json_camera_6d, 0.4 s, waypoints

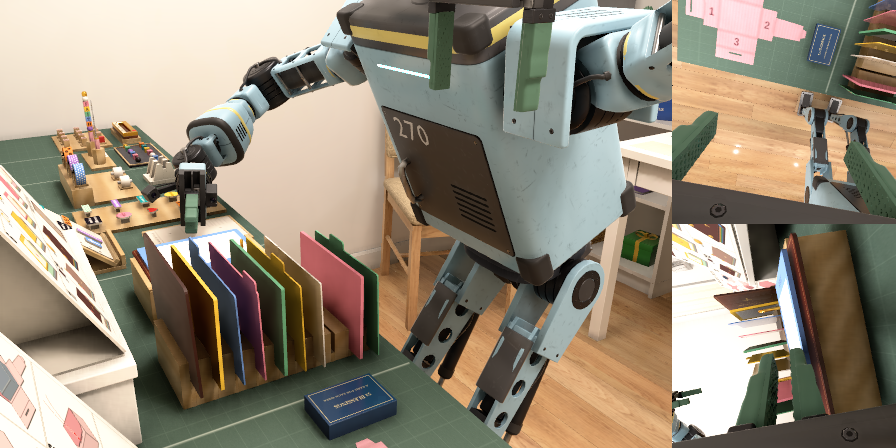R -253 -3 1108, 16 53 -83, -10 85 53, 13. L 135 -129 593, 1 92 38, -49 -33 81, 110. Base. Camera 506, 0 -93 -38
{"right": {"position": [-0.253, -0.003, 1.108], "rotation": [-0.983, 0.002, -0.184, -0.097, 0.845, 0.526], "gripper": 0.013}, "left": {"position": [0.135, -0.129, 0.593], "rotation": [-0.874, 0.189, -0.448, -0.486, -0.330, 0.809], "gripper": 0.110}, "base": [0.000, 0.000, 0.000]}

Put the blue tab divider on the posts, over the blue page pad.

{"right": {"position": [-0.258, -0.040, 1.103], "rotation": [-0.967, -0.025, -0.255, -0.162, 0.832, 0.530], "gripper": 0.017}, "left": {"position": [0.135, -0.129, 0.593], "rotation": [-0.874, 0.189, -0.448, -0.486, -0.330, 0.809], "gripper": 0.110}, "base": [0.000, 0.000, 0.000]}
